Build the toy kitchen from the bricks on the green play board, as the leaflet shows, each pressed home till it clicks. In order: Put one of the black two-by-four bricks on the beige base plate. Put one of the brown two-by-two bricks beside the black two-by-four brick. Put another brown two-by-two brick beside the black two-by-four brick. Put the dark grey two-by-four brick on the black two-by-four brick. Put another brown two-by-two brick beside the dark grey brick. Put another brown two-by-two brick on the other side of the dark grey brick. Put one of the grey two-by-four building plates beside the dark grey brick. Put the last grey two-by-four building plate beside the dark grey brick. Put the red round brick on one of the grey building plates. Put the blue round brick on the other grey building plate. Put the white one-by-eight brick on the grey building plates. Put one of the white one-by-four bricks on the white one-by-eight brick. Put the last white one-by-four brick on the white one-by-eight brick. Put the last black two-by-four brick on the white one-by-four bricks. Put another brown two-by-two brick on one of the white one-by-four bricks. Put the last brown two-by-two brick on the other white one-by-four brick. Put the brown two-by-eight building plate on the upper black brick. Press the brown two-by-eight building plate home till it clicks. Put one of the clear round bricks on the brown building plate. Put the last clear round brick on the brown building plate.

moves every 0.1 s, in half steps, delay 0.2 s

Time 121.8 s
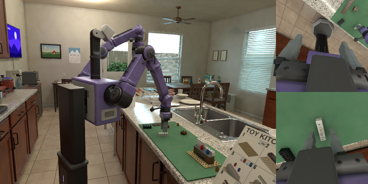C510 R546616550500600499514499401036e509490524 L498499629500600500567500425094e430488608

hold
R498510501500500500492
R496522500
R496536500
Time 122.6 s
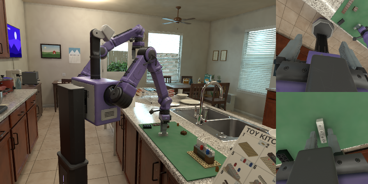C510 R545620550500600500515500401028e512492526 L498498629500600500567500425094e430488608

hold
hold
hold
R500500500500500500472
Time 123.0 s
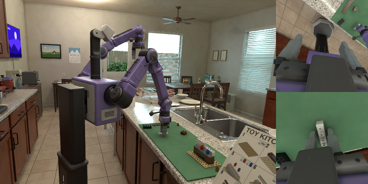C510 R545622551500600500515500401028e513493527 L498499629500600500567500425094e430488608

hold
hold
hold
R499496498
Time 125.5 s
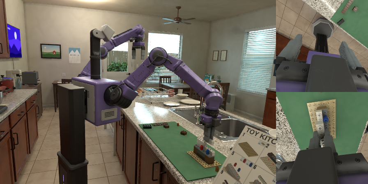C510 R592597473500600501407500464014e525494495 L498498629500600500567500425094e430488608

hold
hold
hold
R500508500
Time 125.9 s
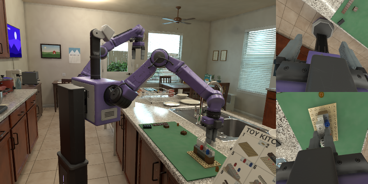C510 R593598471500600500405500469014e528496495 L498499629500600500567500425094e430488608

R498518501
R498528501
R498532501
R498526501
R498520501
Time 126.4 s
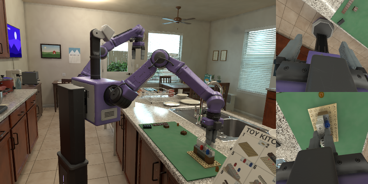C510 R593600471500600500405500469014e528497494 L498499629500600500567500425094e430488608

R498512501
R498510501
hold
hold
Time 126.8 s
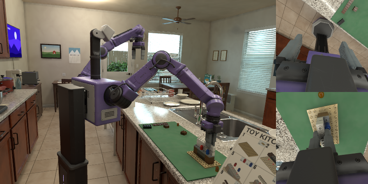C510 R593604471500600500405500469014e530499494 L498499629500600500567500425094e430488608

hold
R500510500
R500514500
R500518500
R500520500
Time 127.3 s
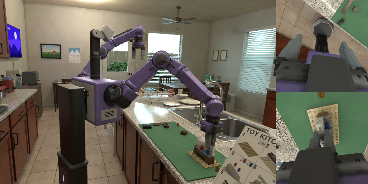C510 R593604471501600500405500469014e530499494 L498498629500600500567500425094e430488608

R500520500
hold
R500510500
R500504500
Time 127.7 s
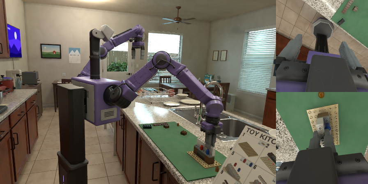C510 R593605471501600500405501469014e531499494 L498498629501600500567499425094e430488608

R500502500
hold
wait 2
R500502500500500500530
hold
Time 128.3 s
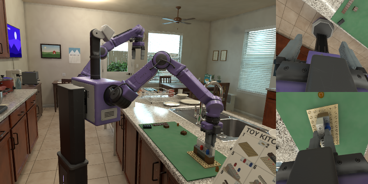C510 R593605471500600500405500469014e530499494 L498499629500600500567500425094e430488608

hold
hold
R498496501
R495474503500498500500
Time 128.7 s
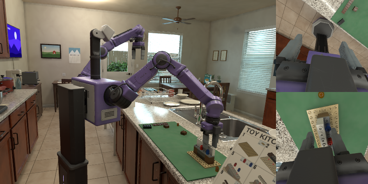C510 R593605471500600500405500469044e530499494 L498499629500600500567500425094e430488608

R489452513500492500500
R468448549500480500500
R444458586500468500500
R422480620501458502500
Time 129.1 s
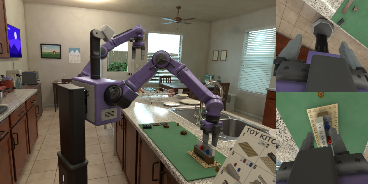C510 R593603472500600500405500468044e529498495 L498499629500600500567500425094e430488608

R411500637501454502500
R405514643501452502500
R404520644500452500500
R404522644500450500500
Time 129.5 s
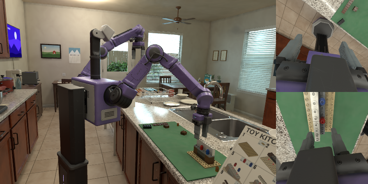C510 R583598487500600500413500450044e520490501 L498499629500600500567500425094e430488608

R404522644500450500500
R402522645501450502500
R402522645501452502500
R403524647501450502500
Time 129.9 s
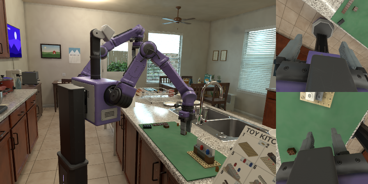C510 R569601509501600500429500430044e510486510 L498499629500600500567500425094e430488608

R403524647501450502500
R403524647501450502500
R403524647501452502500
R403522647501452502500
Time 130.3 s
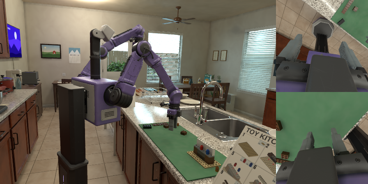C510 R555604531500600499449500414044e503484518 L498499629500600500567500425094e430488608

R403522647503450501500
R401522648503450501500e474518555
R403524647503450501500e487522549
R405524643501452502500e500526544
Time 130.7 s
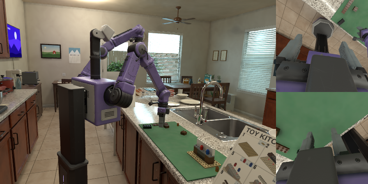C510 R540608553500600499473499404044e496486527 L498499629500600500567500425094e430488608

R413526632501456502500e514530540
R431528608504464502500e523530535
R449530579504472502500e524528533
R470524548e518520522
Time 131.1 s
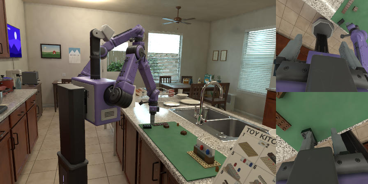C510 R526612574501600498499499400044e495490535 L498498629500600500567500425094e430488608

Re510512513
hold
R498502504
hold
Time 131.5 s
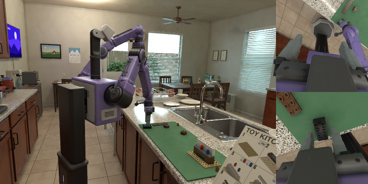C510 R520616584500600500511500401044e497493539 L498499629500600500566500425094e430488608

hold
R498512501
R497524499
R499536498
R499540498
